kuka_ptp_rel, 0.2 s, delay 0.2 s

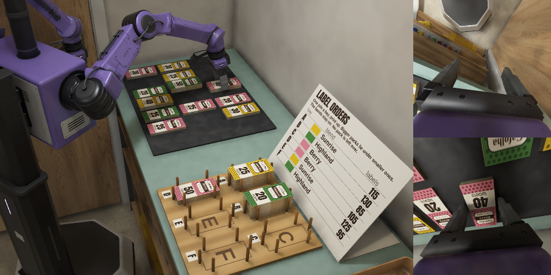R joints 119 -12 -24 62 43 -63 39, 665 -294 888, 14 -11 -98, 59 81 0, 69. L joints 168 16 31 141 -19 -48 51, 310 130 935, 0 0 -100, 26 97 0, 94. Torso joints 692. Base. Camera -640 -1158 1831, 64 46 -62, 58 -81 0

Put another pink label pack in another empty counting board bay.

R: PTP_REL {A1 -0.04, A2 -0.01, A3 0.00, A4 -0.06, A5 -0.01, A6 -0.02, A7 0.05}
